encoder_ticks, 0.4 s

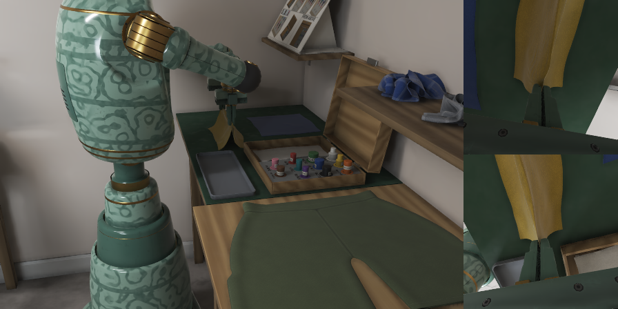R joints 69 -4 -88 78 97 -107 38, 398 90 101, 1 0 -100, 98 -20 1, 2. L joints 54 53 -65 103 98 -105 -24, 438 287 101, 0 0 -100, -98 21 0, 2. Torso joints 385. Base. Camera -202 -1395 630, 35 86 -38, 93 -38 -1
2832,2005,1047,2938,3155,834,2477,2,2667,2648,1306,3220,3167,856,1778,2,385,0,0,2048

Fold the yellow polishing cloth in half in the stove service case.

2906,2015,1068,2977,3255,769,2497,0,2745,2672,1301,3268,3274,779,1874,0,385,0,0,2048
